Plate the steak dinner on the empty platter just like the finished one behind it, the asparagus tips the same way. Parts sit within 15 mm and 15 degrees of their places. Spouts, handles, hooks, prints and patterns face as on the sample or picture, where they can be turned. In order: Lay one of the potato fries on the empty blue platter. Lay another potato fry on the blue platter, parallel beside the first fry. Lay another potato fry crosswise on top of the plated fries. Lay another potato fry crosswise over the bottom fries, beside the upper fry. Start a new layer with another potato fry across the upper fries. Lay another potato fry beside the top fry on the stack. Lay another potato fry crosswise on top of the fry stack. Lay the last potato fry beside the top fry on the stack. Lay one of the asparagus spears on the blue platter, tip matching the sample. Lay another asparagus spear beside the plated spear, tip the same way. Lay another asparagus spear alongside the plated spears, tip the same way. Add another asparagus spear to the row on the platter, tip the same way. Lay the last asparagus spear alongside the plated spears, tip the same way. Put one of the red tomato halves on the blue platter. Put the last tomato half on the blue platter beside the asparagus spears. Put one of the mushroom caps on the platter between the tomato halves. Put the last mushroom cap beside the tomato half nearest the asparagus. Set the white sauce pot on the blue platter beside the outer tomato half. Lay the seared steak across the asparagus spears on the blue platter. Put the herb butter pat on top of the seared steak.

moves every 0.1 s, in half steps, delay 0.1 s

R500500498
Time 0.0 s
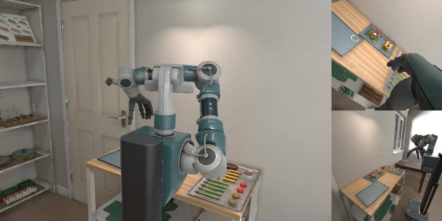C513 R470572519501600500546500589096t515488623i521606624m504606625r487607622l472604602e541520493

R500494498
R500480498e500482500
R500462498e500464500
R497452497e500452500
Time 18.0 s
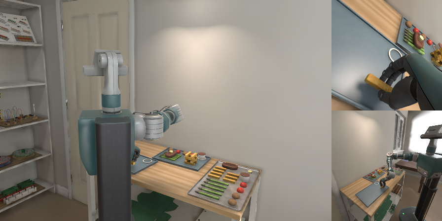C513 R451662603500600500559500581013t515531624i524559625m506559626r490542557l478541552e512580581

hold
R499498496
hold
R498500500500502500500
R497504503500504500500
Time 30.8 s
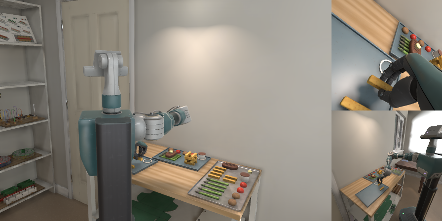C513 R458660613500600500558500582012t515533625i524560626m507560625r490542557l478542552e520581578

R490522500
hold
hold
hold
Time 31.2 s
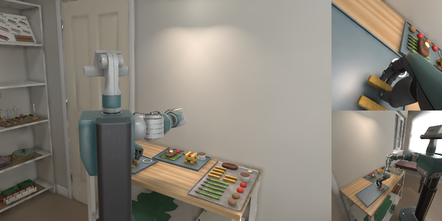C513 R454665614500600500558500582012t515533625i524560626m507560625r490542557l478542552e516585579

R500500498
R501500498
R503500497500502500500
hold
hold
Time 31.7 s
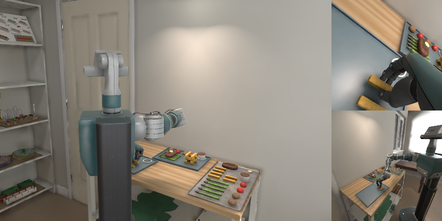C513 R455665614500600500558500581012t515533625i524560626m507560625r490542557l478542552e516585579

hold
R499500496
R499504496
R499508494
R499510496
R499512496
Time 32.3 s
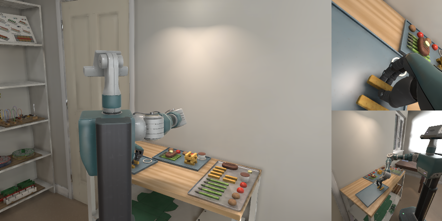C513 R455666613500600500558500581012t515533625i524560626m507560625r490542557l478542552e516585579

R501510498
R501510498
R502508500
R502510500e496502501
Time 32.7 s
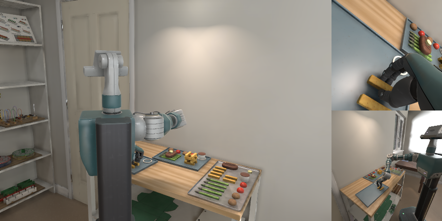C513 R455669613500600500558500581012t515533625i524560626m507560625r490542557l478542552e516587579

R500508498m499497499e498500500
R500498498e500500500
Re501508498
hold
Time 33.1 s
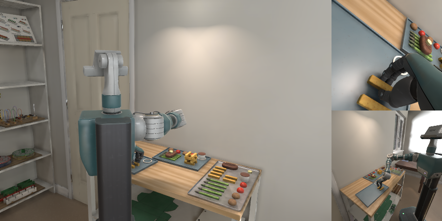C513 R455669614500600500558500581012t515533625i524560626m506560626r490542557l478542552e516586579

hold
hold
hold
Rt500506498i500498499m500498499
R499496496t500501500i500499500m500499500
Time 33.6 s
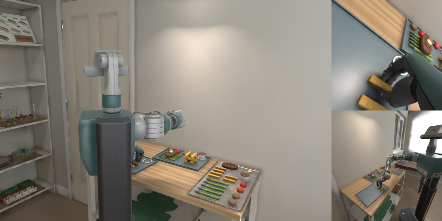C513 R455669614500600500558500581012t515533625i524560626m506560626r490542557l478542552e516587579

R499492496t500499500i500501500m500501500
R500486498t500498500i500501500m500502500
R498478499t500498500i500502500m500502500
R501466498t500497500i500503500m500503500
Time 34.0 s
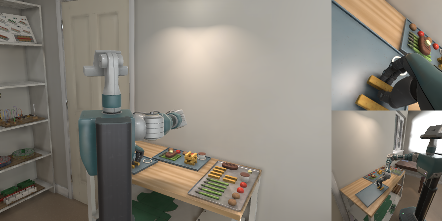C513 R456667613500600500558500581016t515531625i524561626m506562626r490542557l478542552e517587579

R517456492t500495500i500506500m500505500r500500502l500499502
R542452484t500496499m500504499r500499504
R580464473500498500500t500498499i500503499l501498503e580470463
R612478468l500499502e604470443
